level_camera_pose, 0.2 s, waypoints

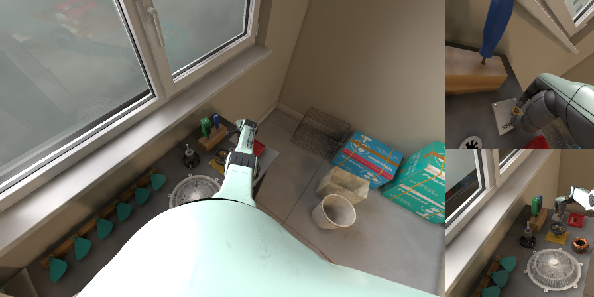R 103 900 705, 0 100 2, -2 -2 100, 8, tips 20 37 149, 21 77 150, 8 52 83, -13 50 74. Base. Head -8 56. Camera 935, 0 83 56, 100 0 0
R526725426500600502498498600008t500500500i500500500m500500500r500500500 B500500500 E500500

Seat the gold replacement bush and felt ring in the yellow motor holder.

R526726426500600502498498600000t500504499i500495499r500500499 E499500
